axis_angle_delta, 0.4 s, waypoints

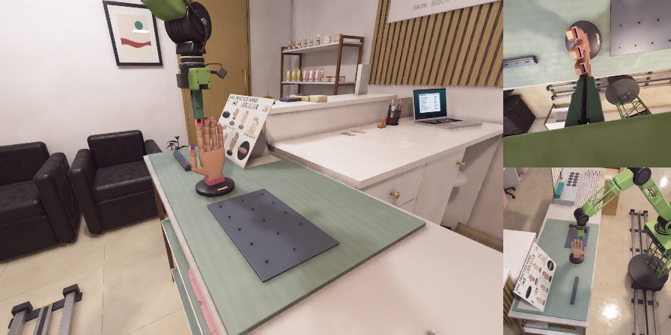R 886 -8 246, 0 0 -100, -37 -93 0, 3. Base. Camera 399 -492 362, 79 49 -37, 52 -85 -3

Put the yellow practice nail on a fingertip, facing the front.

position: 0.0 0.0 1.4; gripper: 1.6
base: 0.0 0.0 0.0
